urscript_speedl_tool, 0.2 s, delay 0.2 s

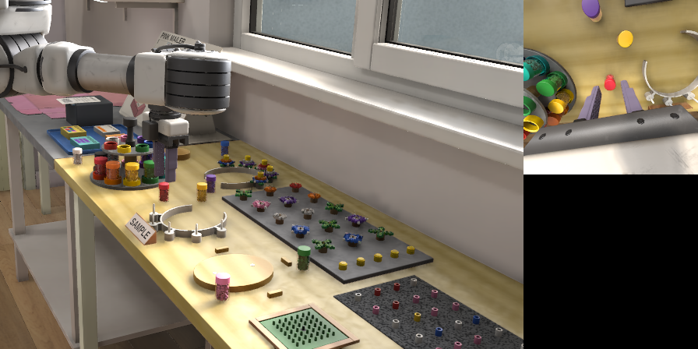R -180 425 1294, 0 100 0, 60 0 -80, 36. Base. Camera 488, 2 31 95, 100 -5 0

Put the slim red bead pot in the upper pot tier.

speedl(in_tool([-0.005, -0.002, 0.058, 0.00, 0.00, 0.00]), a=5)
rq_move(171)
set_base([0.000, 0.000, 0.00])
